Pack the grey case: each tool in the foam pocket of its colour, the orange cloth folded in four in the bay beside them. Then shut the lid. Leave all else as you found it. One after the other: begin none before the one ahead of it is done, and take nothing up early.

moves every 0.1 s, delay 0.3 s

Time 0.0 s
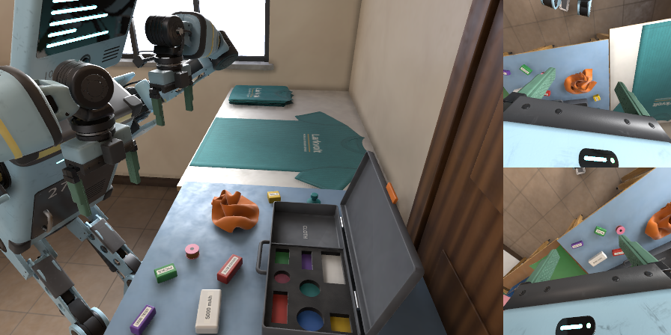C530 R434592382501600500547500588110e380554329 L448583463500600499548501588110e474554532

hold
B504498497
B515493491
B530486483
B542480476
B549476471
B549476471
B545478473
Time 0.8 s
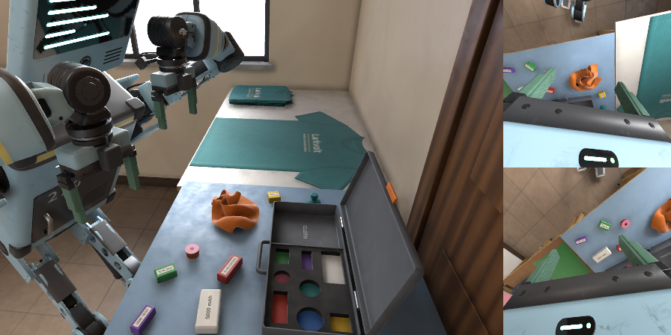C530 R436592372501600499550500586110e380554323 L453583453500600499551501586110e480554524

B536482479
B523489486
B509496494
hold
hold
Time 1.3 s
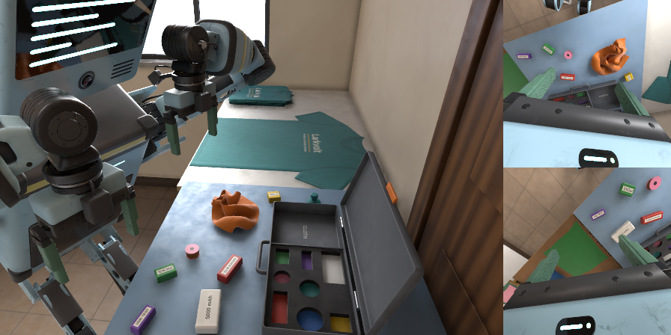C530 R443593342501600500558500581110e382554299 L468583420500600500559501581110e501554488

hold
hold
hold
hold
L500501499
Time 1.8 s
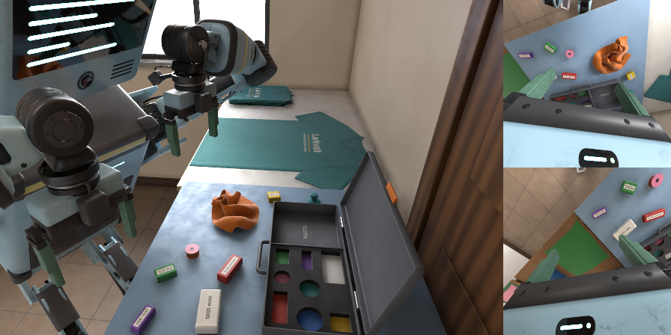C530 R442592342501600499559500581110e382554297 L468583420500600499559501581110e503554485

L502507492500498500500
L503513483500495500500
L505521473500491500500
L507527465500489500500
L508531461500488500500
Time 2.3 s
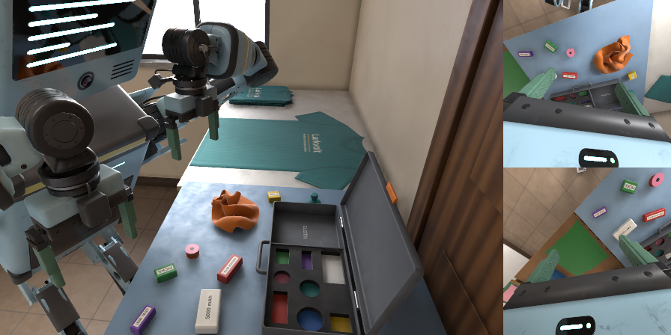C530 R442592342501600499559500581110e382554297 L469585418500600499557501582110e503554484

L508532459500488500500
L508532459499488499500e502505467
L507532459499488499500
L507532459499487500500
L508532458500487500500
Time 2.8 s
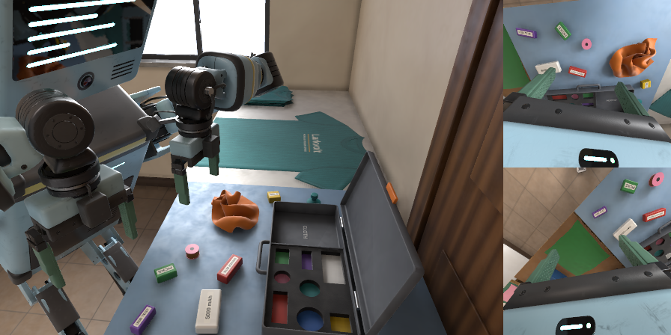C530 R442592342501600499559500581110e382554297 L472601398499600500539500592110e506557469

L509532458500488499500
L508532459499488499500
L508531461499488500500e494513467
L508529463499489500500
L506522471499491499500
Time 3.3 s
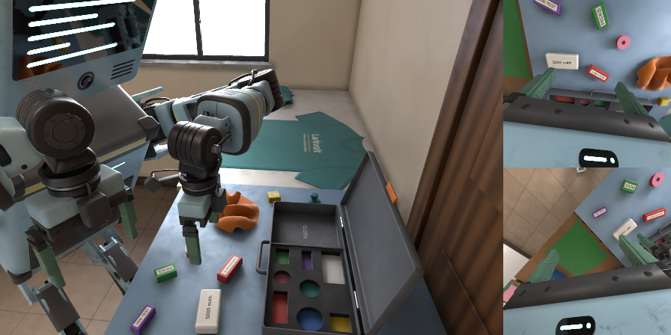C530 R442592342501600499559500581110e382554297 L476618375500600501517499599110e506562449

L504515480499494499500
L502507490
hold
hold
hold
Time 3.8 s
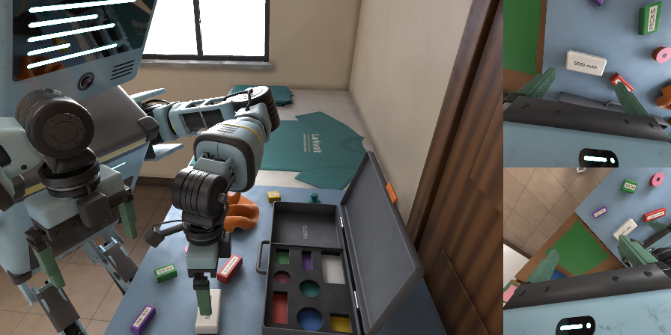C530 R442592342501600499559500581110e382554297 L479630360500600500500500600110e503569434

hold
L498509500
L497520499
L497527499
L497528499e501512496
L498525500e500510495
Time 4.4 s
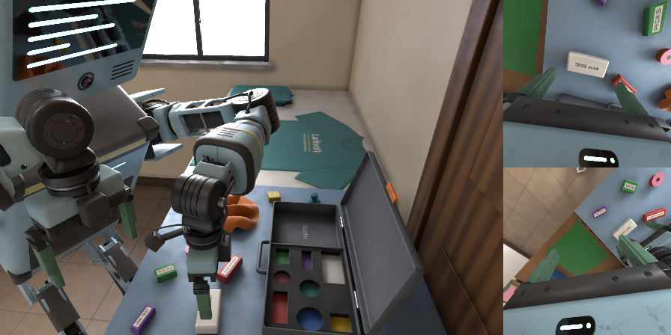C530 R442592342501600499559500581110e382554297 L478631360500600500500500600110e503570434

L499519500e501509498
L500510500e501505500
hold
L500500500
L500500500500500500460
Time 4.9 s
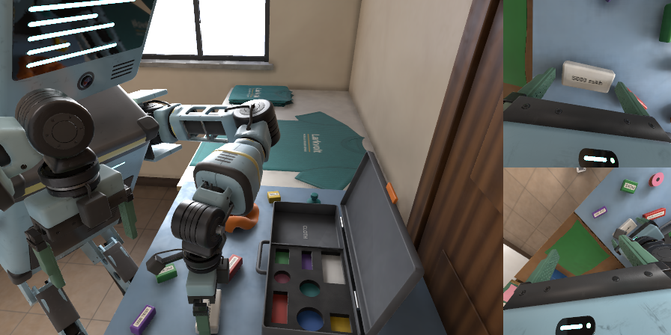C530 R442592342501600499559500581110e382554297 L477645359500600500500500600110e503576432

L500500500500500500460
L500500500500500500460
L500500500500500500460
L501498500500500500490
L502489501500500500490
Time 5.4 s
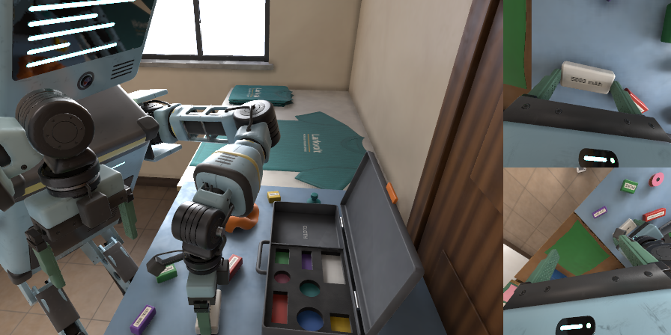C530 R442592342501600499559500581110e382554297 L477646359500600500500500600091e503577432

L506479502500500500490
L519474507500501500500
L534474513
L544477517500502501500e508490525
L547480518
L549484519500502500500
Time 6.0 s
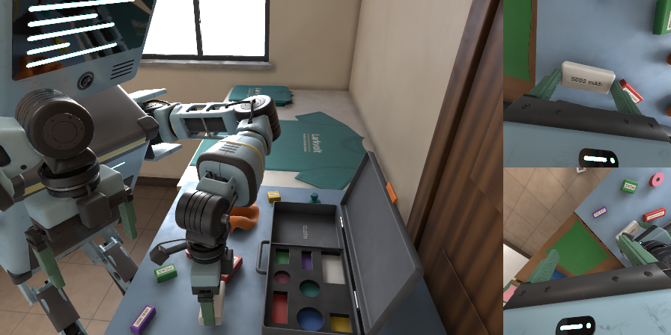C530 R442592342501600500559500581110e382554297 L481638361500600500501500600091e504574435

L550490519500502500500
L551495519501502499500
L551498519501502499500
L550500520500503500500e504504513
L550500520e503503510
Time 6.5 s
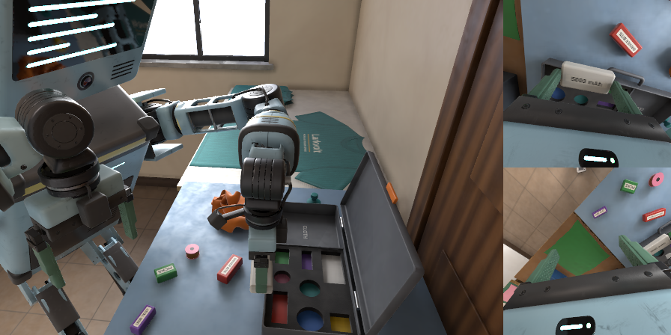C530 R442592342501600499559500581110e382554297 L507629370499600499505501600091e509572448

L549499518500502499500e502504505
L546500517500502499500e502505500
L536500513e501503498
L524500509500501500500
L512499504
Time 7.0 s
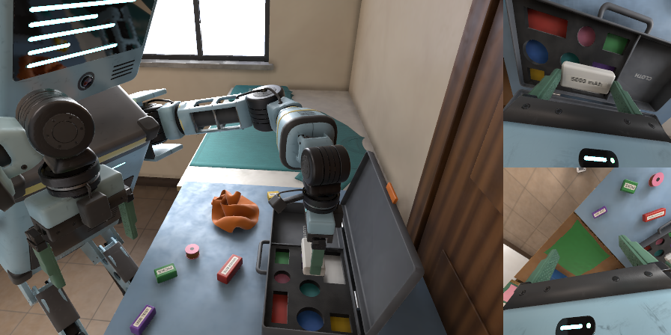C530 R442592342501600499559500581110e382554297 L534628380499600500509500600091e511574454

hold
hold
hold
hold
L499508499
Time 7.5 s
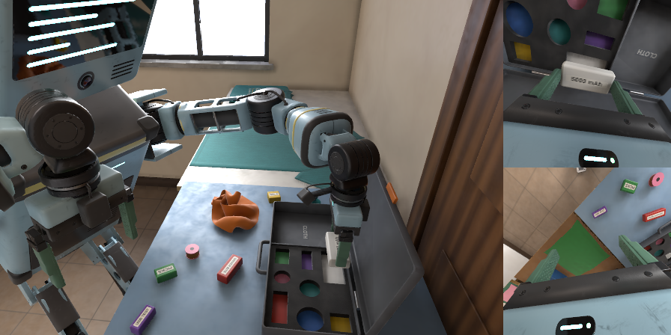C530 R442592342501600499559500581110e382554297 L546628384499600500511500599091e511576454

L498516498
L498519499
L498517499500501500500
L498513499
L499510500
L500509500
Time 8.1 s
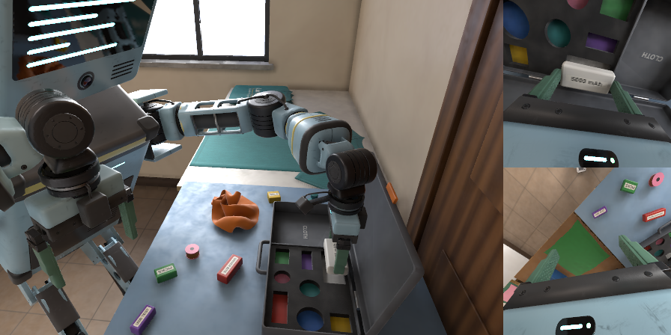C530 R442592342501600499559500581110e382554297 L545634384500600500511500599091e511578454

L500508500
L500504500
hold
hold
hold
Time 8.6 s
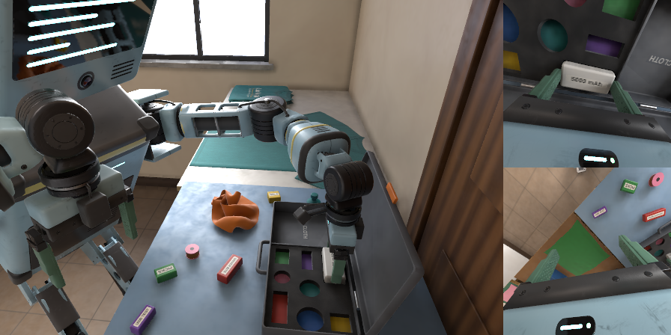C530 R442592342501600499559500581110e382554297 L545640384499600500512500599091e512581454

L500500500500500500510
L500500500500500500508
hold
hold
L500494500
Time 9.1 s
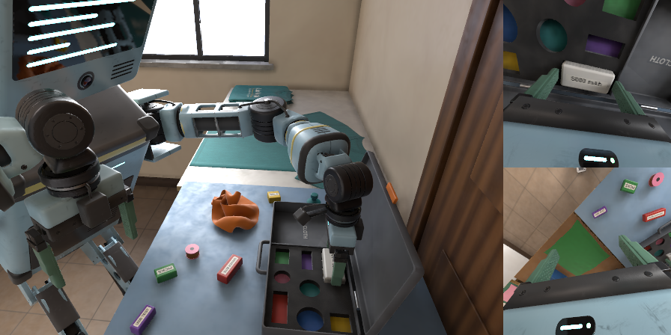C530 R442592342501600499559500581110e382554297 L545640384500600500512500599101e512582454

L500484500
Re500500500 L500478507500496501500e499487505
L499481519501491502500
L498488529500486504467
L498495535500483505500
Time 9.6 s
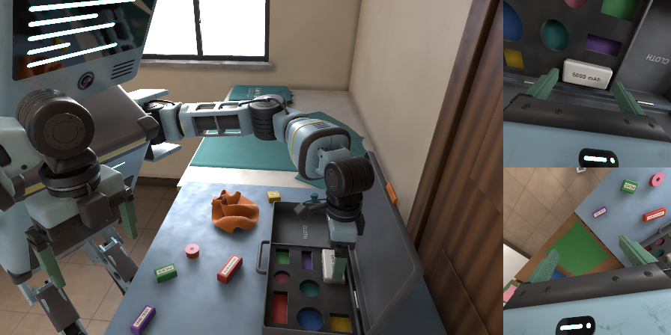C530 R442592342501600499559500581110e382554297 L545636384499600500511500599099e511580454

L498499537500482505500
L498501536499483505500
L498501535499483505500
L498501536499482505500e496500536
L498500536498482505500
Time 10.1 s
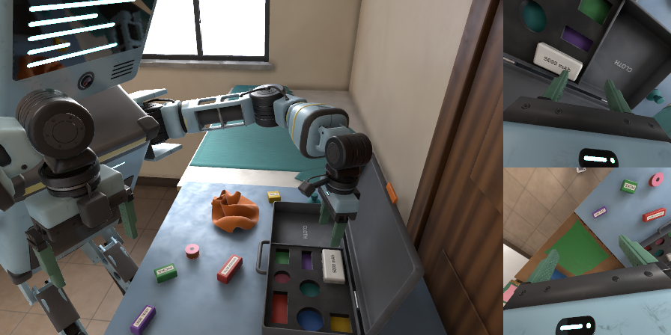C530 R442592342501600500559500581110e382554297 L544631401492600499483500598066e512577469

L498500536498483505500
L499500535498483505500
L499501534497483505500
L499501535497483504500
L499501535497482504500
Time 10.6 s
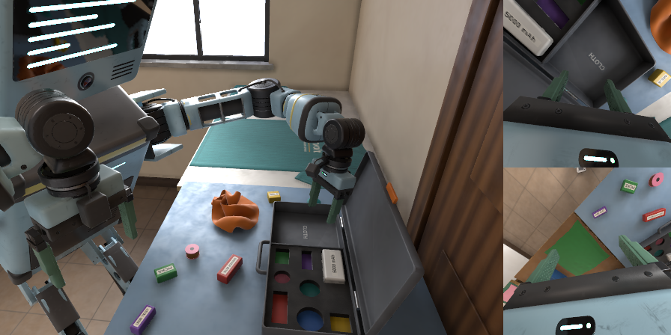C530 R442592342501600500559500581110e382554297 L544632421485598491452500588066e510579489

L500501534497482504500
L502501532497483504500
L506501528496483503500
L510502525496482503500
L515503521496482503500
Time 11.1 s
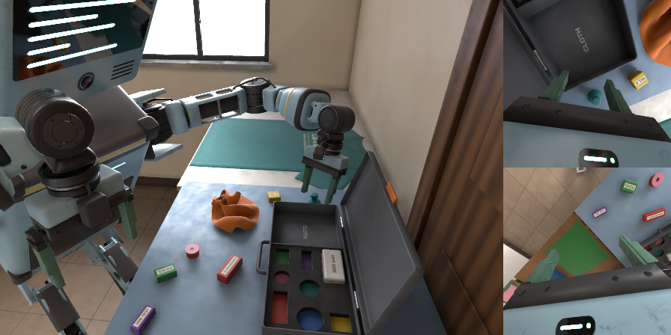C530 R442592342501600500559500581110e382554297 L544632439482596480426500567066e504583508

L519503516496483502500e494500507
L524503511496483502500
L529504507495482501500
L532506504495482501500
L536505501496483501500
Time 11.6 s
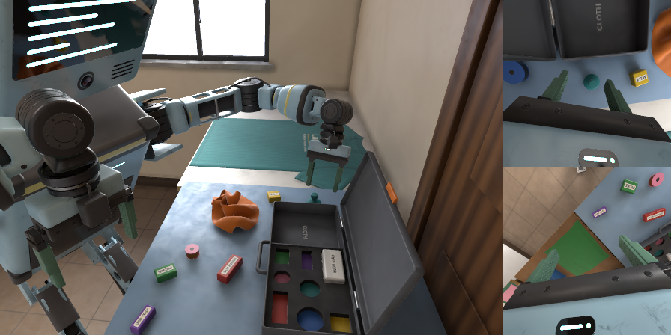C530 R442592342501600499559500581110e382554297 L552633451486593467408500539066e498586517

L538505499496483500500
L539506498495482499500
L538502495495483499500
L535496488496484499500
L526492482497488499500e509495479
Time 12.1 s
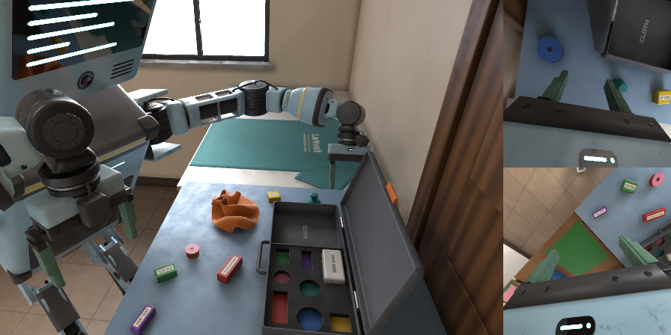C530 R442592342501600499559500581110e382554297 L571636452497590456400500507066e502586511

L513488481498493499500
L504489486
hold
hold
hold
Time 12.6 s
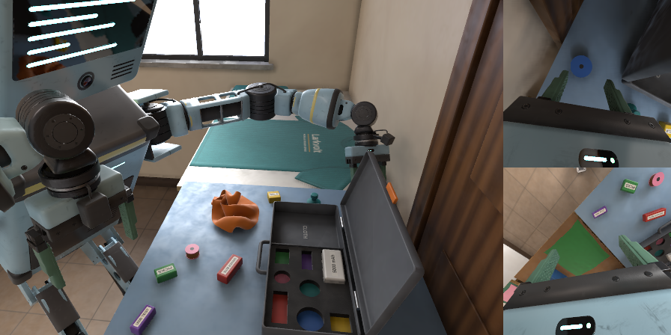C530 R442592341501600499559500581110e382554297 L584632444507587450401500485066e507585501

hold
L501503498499498500500
L502506497497495499500
L504509496495492498500
L505511495493490498500
L506513494492488498500
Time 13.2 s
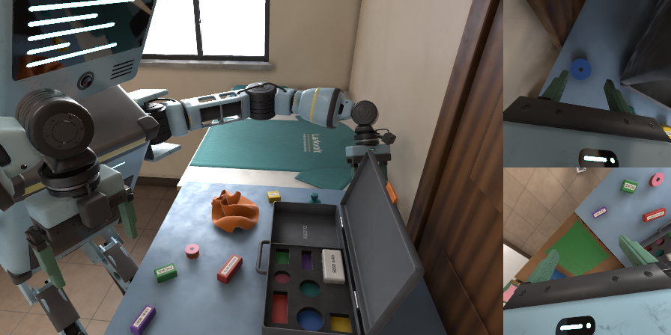C530 R442592342501600499559500581110e382554297 L584632443508586450401500484066e508585500

L506514494492488497500
L505513494494491498500
L505512494496494499500
L504512493498497499500
L503512493
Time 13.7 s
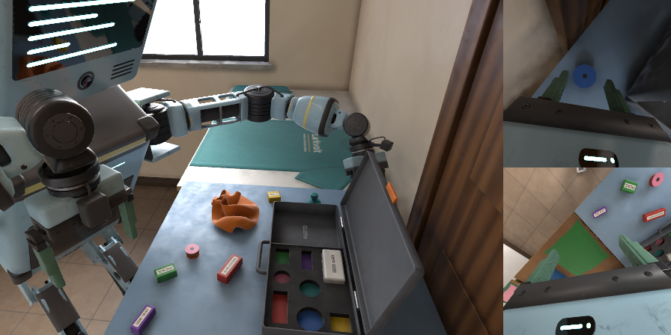C530 R442592342501600499559500581110e382554297 L587639441521579443406500466066e505589506

L502508496
hold
L500500500
L500500500500500500460
L500500500500500500460
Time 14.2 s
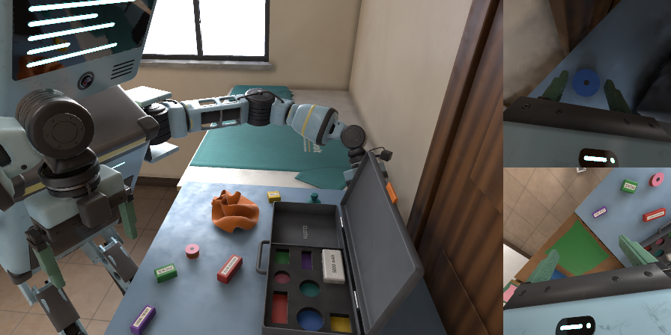C530 R442592342501600499559500581110e382554297 L589645437525577441408500461066e506592504

L500500500500500500460
L500500500500500500460
L500500500500500500490
L500500500500500500490
L500500500500500500490
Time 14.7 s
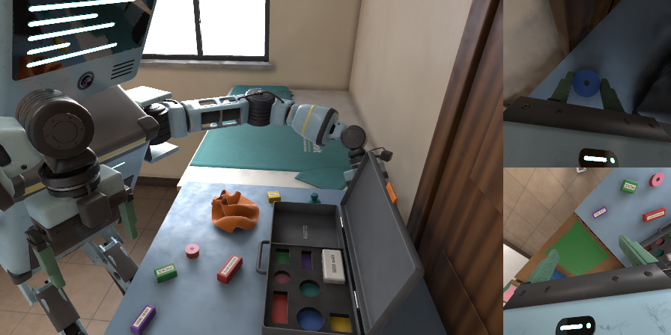C530 R442592342501600499559500581110e382554297 L589645437525577441408500461049e506592504

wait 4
L499490502
L495480505500501500500
L483478515501506501500
L470481524503511501500e486491527
L460480521504515502500
L452479511504517502500
L450478502505518502500
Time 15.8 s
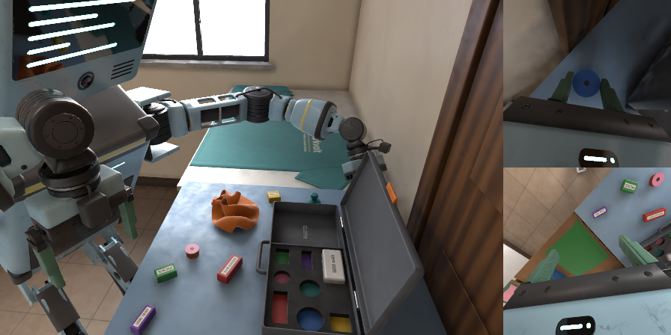C530 R442592341501600500559500581110e382554297 L585638440523577441407500464048e504590509

L451479496505518501500
L455483483503517501500
L460487470501515501500
L470494458500512501500
L480499452499509501500e514493479
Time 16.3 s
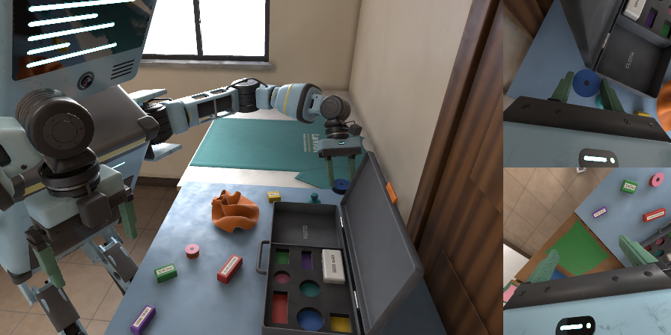C530 R442592342501600500559500581110e382554297 L564628446507582443401501489048e495587522

L486502451498506501500e516493476
L488502451498505500500e516494474
L488503452498505500500e516495472
L488502450498505500500
L488503449498505500500
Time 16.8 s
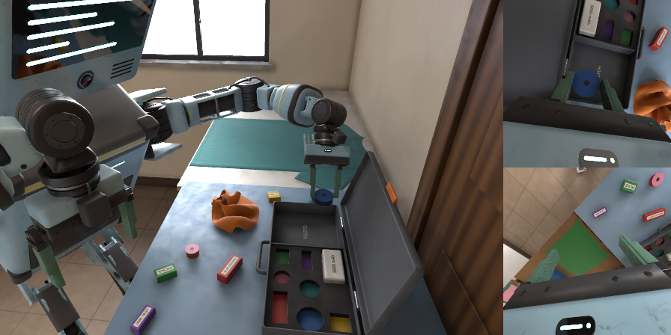C530 R442592342501600499559500581110e382554297 L546624424492582444401500513048e500585514

L488503448498506500500
L488502448497506500500
L488503449497505500500e512498460
L488503449498505500500e509497458
L488502449498505500500e507499457
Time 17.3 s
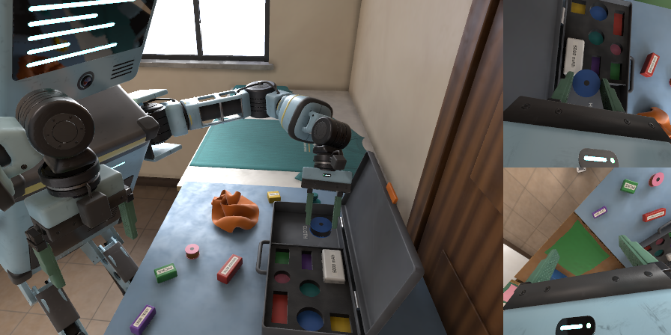C530 R442592342501600499559500581110e382554297 L539626397486580442403500523048e509583496

L488503450498505501500e505504456
L490503454498505501500e502505459
L492502465498504500500e500502469
L494500476
L497500489499501500500
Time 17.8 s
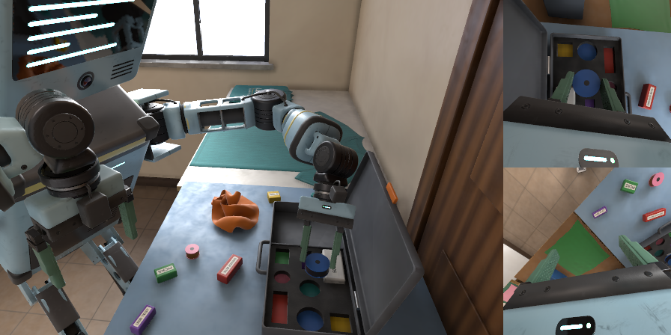C530 R442592342501600499559500581110e382554297 L532627369479578441406499533048e513583473

L499500497
hold
L500500500
L500501499
L498505494
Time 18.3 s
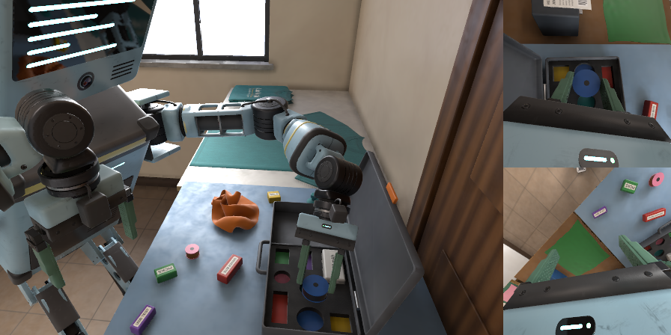C530 R442592342501600499559500581110e382554297 L529628358476577440407500537048e513584463

L496509488
L495512483
L495513483
L496513488
L498512495
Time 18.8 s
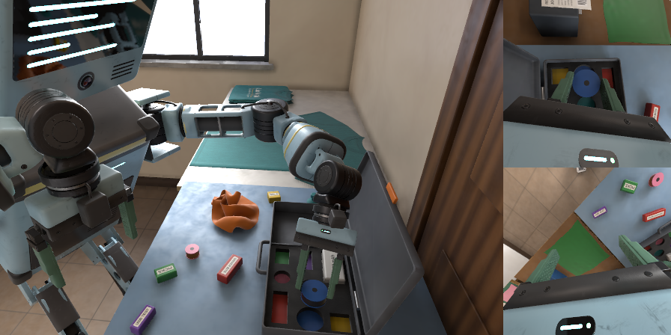C530 R442592342501600499559500581110e382554297 L529630356476577440407500537048e513585460

L500510499
L500509500
L500509500
L500508500
hold
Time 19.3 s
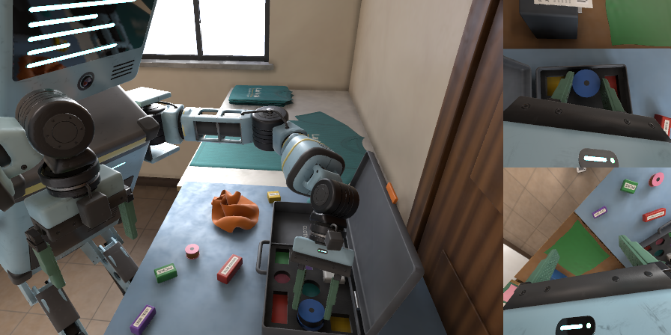C530 R442592342501600499559500581110e382554297 L527637350476576440407500537048e512589455

L500501500
hold
hold
L500500500500500500510
L500500500500500500508
hold
